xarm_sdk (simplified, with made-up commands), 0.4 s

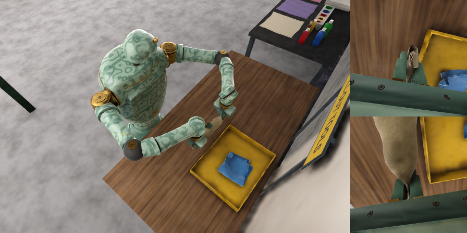R 519 -55 131, 0 0 -100, 100 -2 0, 7. L 528 191 131, -1 0 -100, 100 -3 -1, 9. Base. Camera 769 -437 1106, -39 39 -83, 76 65 -5
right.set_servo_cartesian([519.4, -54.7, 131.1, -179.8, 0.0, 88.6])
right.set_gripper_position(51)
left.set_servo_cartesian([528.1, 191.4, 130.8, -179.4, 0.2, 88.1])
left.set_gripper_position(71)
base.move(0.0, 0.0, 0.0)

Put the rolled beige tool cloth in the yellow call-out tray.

right.set_servo_cartesian([524.3, -74.6, 131.7, -179.8, 0.0, 88.3])
right.set_gripper_position(20)
left.set_servo_cartesian([535.2, 170.0, 131.3, -179.9, 0.6, 87.4])
left.set_gripper_position(40)
base.move(0.0, -0.1, 0.0)
